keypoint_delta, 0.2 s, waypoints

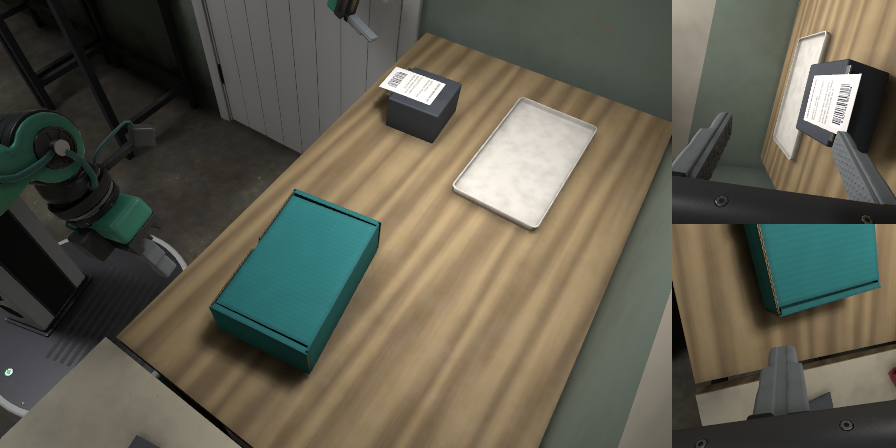R -224 535 329, 35 93 -7, 82 -35 -46, 0. L 80 551 919, 61 25 -75, -27 96 9, 83. Base. Camera 1502, -1 81 59, 100 1 0

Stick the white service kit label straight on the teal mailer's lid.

R501500499500501501500501501 L519550507501489491485485491 B500500500
